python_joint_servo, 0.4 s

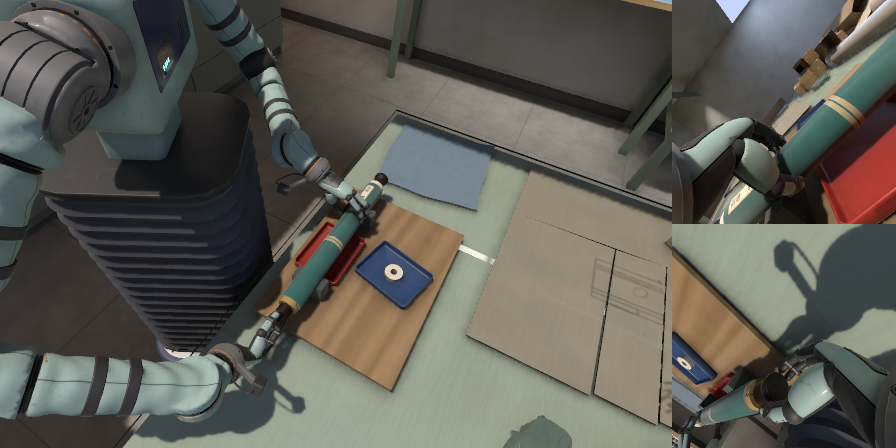R joints -26 52 -15 97 128 -50 95, 243 -303 62, 50 87 1, -5 4 -100, 43, tips 14 11 104, 18 67 105, 3 66 105. L joints 23 20 -67 96 -15 -53 81, 390 -46 70, 37 -21 -90, -79 45 -43, 38, tips 12 -14 104, 17 -65 105, 3 -66 105. Torso joints 329. Base. Camera 336 -618 753, 2 63 -78, 100 1 3
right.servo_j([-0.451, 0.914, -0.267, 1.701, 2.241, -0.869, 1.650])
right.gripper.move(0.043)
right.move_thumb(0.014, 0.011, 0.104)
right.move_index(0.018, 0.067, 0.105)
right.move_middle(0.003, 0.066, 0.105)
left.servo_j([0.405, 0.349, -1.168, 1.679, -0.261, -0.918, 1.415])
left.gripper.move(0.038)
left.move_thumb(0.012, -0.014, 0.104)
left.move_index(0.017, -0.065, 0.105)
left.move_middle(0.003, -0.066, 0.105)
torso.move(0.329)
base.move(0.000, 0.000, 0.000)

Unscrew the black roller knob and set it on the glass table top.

right.servo_j([-0.164, 1.016, -0.498, 1.437, 2.696, -1.410, 2.273])
right.gripper.move(0.033)
right.move_thumb(0.013, 0.013, 0.105)
right.move_index(0.018, 0.060, 0.105)
right.move_middle(0.003, 0.060, 0.105)
left.servo_j([0.405, 0.348, -1.168, 1.675, -0.264, -0.915, 1.416])
left.gripper.move(0.024)
left.move_thumb(0.017, -0.053, 0.089)
left.move_index(0.017, -0.037, 0.097)
left.move_middle(0.003, -0.050, 0.100)
torso.move(0.328)
